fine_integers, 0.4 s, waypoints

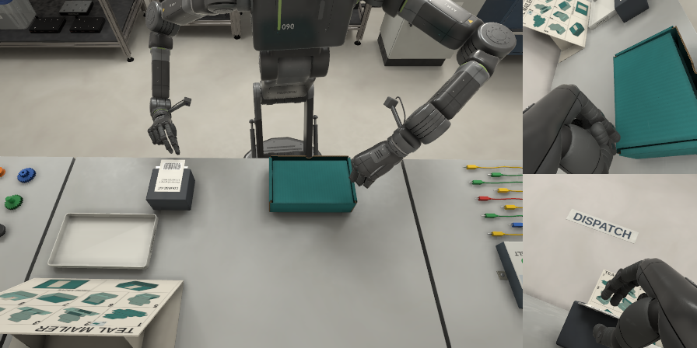R 288 -417 929, 87 33 -38, 41 -4 91, 31, tips 15 24 125, 23 70 126, 6 70 126, -10 40 66, -22 39 60. L 480 116 1007, 0 0 -100, -27 96 0, 0, tips 21 -45 81, 17 -48 125, 6 -43 75, -10 -40 66, -22 -39 60. Base. Camera 887 -168 1740, -51 2 -86, 7 100 -2
28779,-41723,92857,14381,17114,13062,3136,1451,2355,12461,2326,7013,12564,595,6969,12559,-966,4019,6582,-2156,3925,5959,47964,11576,100726,-4232,31089,26,0,2073,-4468,8069,1716,-4795,12455,599,-4348,7471,-1013,-3991,6601,-2213,-3893,5952,0,0,0

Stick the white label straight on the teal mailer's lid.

31292,-42056,92839,14379,17110,13053,2060,1519,3096,12398,2325,6463,12514,594,6565,12512,-1066,4019,6582,-2053,3926,5895,47971,11568,100714,-4231,31087,25,0,2066,-4460,8063,1684,-4845,12491,586,-4301,7482,-1015,-3973,6640,-2206,-3872,6011,-3,-3,0
